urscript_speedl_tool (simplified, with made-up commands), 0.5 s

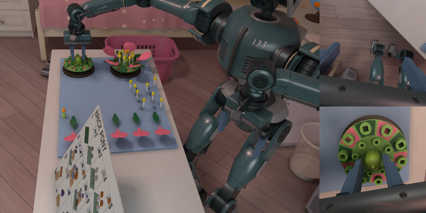R -286 785 1323, 0 100 0, -97 0 -26, 34. L 271 600 656, 0 100 0, -64 0 77, 110. Base. Camera 858, 6 61 79, 99 -10 0

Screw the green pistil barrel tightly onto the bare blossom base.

right: speedl(in_tool([0.001, 0.001, 0.004, 0.00, 0.00, -2.04]), a=5)
right: rq_move(177)
left: speedl(in_tool([0.000, 0.000, 0.000, 0.00, 0.00, 0.00]), a=5)
left: rq_move(0)
set_base([0.000, 0.000, 0.000])
